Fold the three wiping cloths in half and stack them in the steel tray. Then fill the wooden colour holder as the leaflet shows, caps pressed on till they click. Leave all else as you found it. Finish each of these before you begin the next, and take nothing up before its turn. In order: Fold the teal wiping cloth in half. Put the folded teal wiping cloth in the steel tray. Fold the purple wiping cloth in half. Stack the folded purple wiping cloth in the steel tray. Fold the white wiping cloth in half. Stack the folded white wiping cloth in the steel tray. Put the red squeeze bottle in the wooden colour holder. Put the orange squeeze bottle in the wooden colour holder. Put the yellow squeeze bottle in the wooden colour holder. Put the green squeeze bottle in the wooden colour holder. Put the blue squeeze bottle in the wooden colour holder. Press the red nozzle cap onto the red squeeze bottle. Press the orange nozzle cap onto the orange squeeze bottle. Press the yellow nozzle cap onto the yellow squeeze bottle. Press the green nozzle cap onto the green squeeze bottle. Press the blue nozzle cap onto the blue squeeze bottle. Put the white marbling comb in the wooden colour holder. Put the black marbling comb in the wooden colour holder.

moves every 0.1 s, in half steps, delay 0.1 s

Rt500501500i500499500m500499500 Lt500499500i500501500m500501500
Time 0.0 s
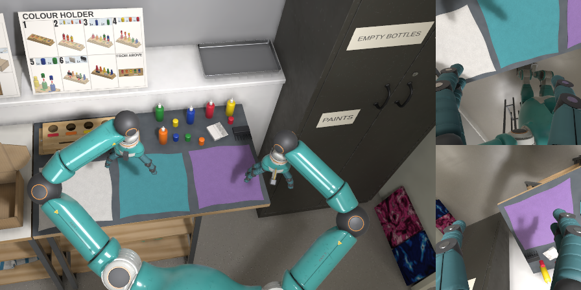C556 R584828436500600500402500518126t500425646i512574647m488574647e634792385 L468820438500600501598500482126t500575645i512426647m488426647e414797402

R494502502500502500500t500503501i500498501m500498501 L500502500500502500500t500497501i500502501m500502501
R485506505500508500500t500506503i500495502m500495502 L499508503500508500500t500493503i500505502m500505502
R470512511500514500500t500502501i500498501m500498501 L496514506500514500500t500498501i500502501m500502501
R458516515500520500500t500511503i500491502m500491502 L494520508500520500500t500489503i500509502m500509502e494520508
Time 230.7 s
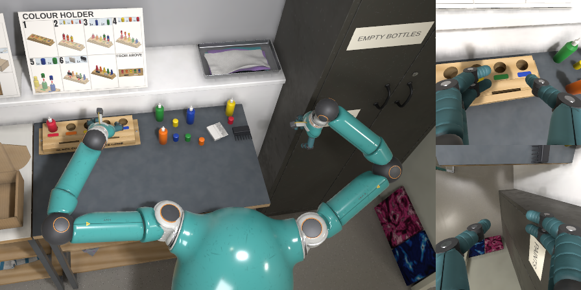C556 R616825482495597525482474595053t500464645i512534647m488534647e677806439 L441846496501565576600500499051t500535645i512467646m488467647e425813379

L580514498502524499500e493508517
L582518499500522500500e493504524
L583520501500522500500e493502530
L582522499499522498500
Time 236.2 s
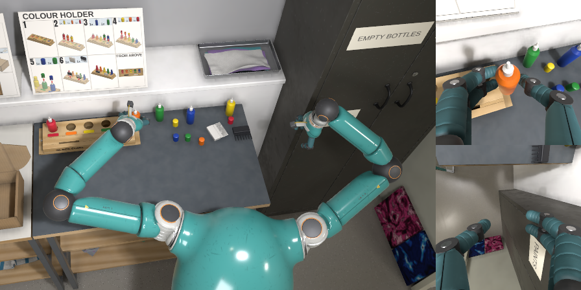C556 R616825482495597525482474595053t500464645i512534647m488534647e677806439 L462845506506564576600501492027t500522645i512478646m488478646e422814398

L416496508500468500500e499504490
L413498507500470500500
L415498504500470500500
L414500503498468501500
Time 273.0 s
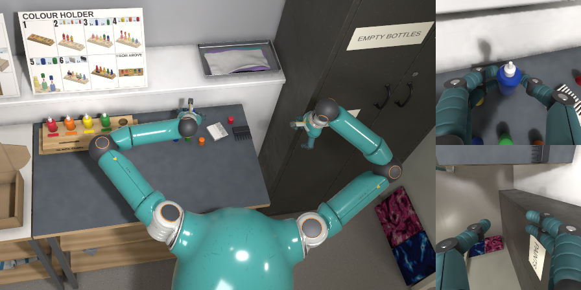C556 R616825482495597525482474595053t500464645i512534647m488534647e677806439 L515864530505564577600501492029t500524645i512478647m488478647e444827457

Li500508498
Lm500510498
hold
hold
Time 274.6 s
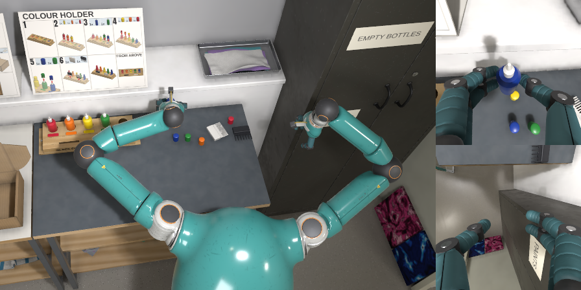C556 R616825482495597525482474595053t500464645i512534647m488534647e677806439 L493845525491564577599500511027t500523645i512479646m488478647e435818445

L416494485498476501500
L416496485499476503500
L414498485501476502500
L417500487500476500500
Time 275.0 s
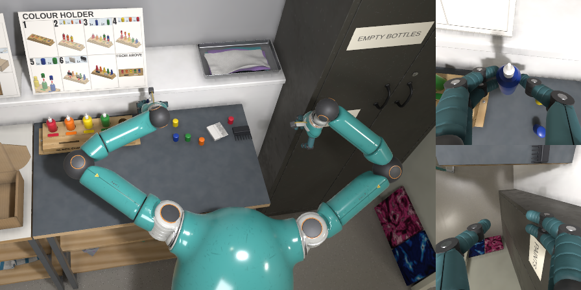C556 R616825482495597525482474595053t500464645i512534647m488534647e677806439 L474844521478564574596501528027t500523645i512479646m488478647e429817435

L419502486500474500500
L421508485501476502500
L435522489501484502500
L452536491500492500500
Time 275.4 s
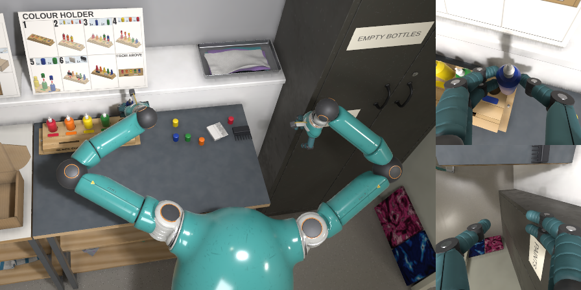C556 R616825482495597525482474595053t500464645i512534647m488534647e677806439 L456845517465564569590501545027t500523645i512479646m488478647e426817426

L468536494
L480526497
L490514497
hold
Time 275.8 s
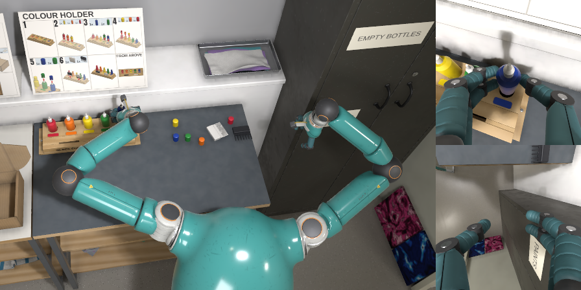C556 R616825482495597525482474595053t500464645i512534647m488534647e677806439 L450852516464564568589501546027t500523645i512479646m488478647e424816420

hold
L500502500
L500502500498500501500
L502504499496500499500
L502506499
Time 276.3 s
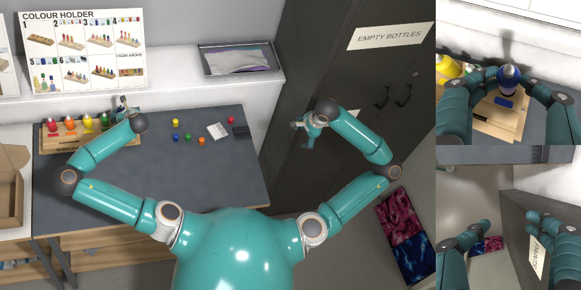C556 R616825482495597525482474595053t500464645i512534647m488534647e677806439 L449853516464564567589502546027t500523645i512479646m488478647e424816420

L500510500498500501500
L500510500
L500510500
L502510499
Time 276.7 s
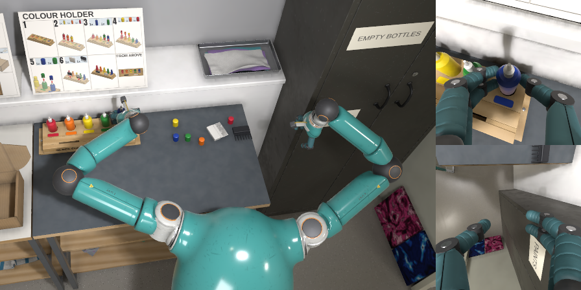C556 R616825482495597525482474595053t500464645i512534647m488534647e677806439 L450854516464565567589502546027t500523645i512479646m488478647e424817420

L500510500
L500510500
L500510500
L500510500
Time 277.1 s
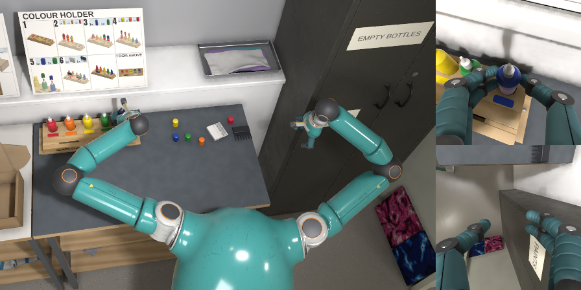C556 R616825482495597525482474595053t500464645i512534647m488534647e677806439 L450857516464565567589502546027t500523645i512479646m488478647e424817420

L500512500
L502512499
L502510499
L500510500
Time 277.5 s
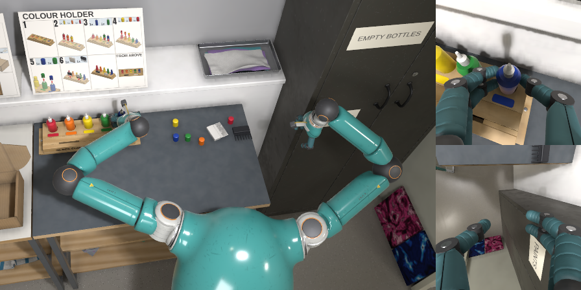C556 R616825482495597525482474595053t500464645i512534647m488534647e677806439 L450859516464565567589502546027t500523645i512479646m488478647e424817421

L500510500
L500508500
L499506498
L499504498
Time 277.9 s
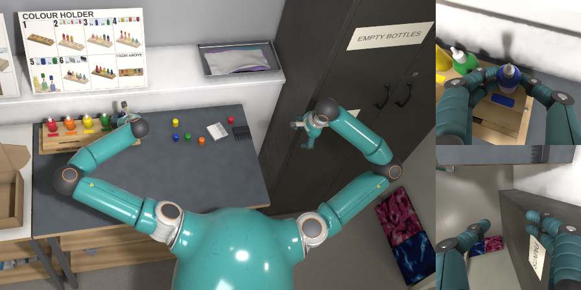C556 R616825482495597525482474595053t500464645i512534647m488534647e677806439 L450861516464565567589502546027t500523645i512479646m488478647e424818421

hold
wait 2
Lt500492498i500506499m500507498
Lt500497499i500502499m500503499
Lt500501500i500499500m500499500
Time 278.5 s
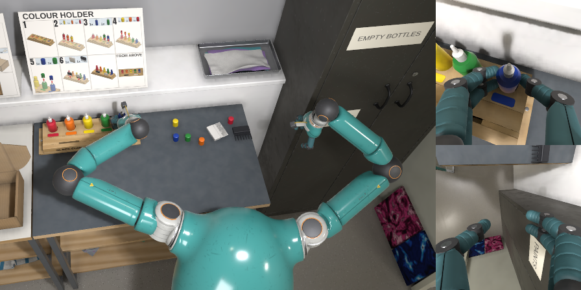C556 R616825482495597525482474595053t500464645i512534647m488534647e677806439 L450862516464565567589502546027t500523645i512479647m488478647e424818421

Lt500502500i500498500m500498500
Lt500503500i500497500m500497500
Lt500504500i500496500m500496500
Lt500506500i500493500m500493500
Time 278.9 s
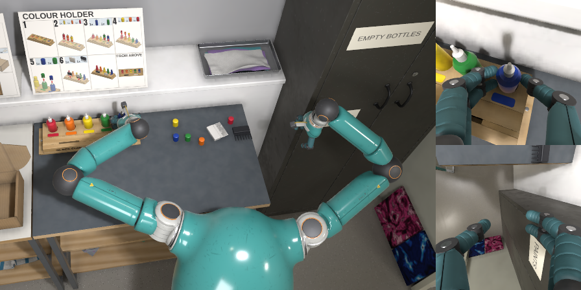C556 R616825482495597525482474595053t500464645i512534647m488534647e677806439 L450862516464565567589502546033t500526645i512476647m488476647e424818421

Lt500504500
Lm500497499
hold
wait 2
L504488494
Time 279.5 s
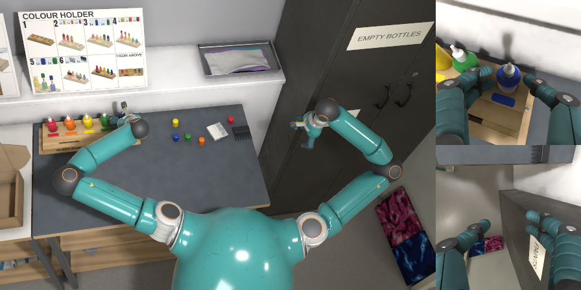C556 R616825482495597525482474595053t500464645i512534647m488534647e677806439 L450862516464565567589502546044t500531645i512470647m488470646e424818421

L508474487
L513460476
L520450472497500499500i500501500
L536454477495504498500
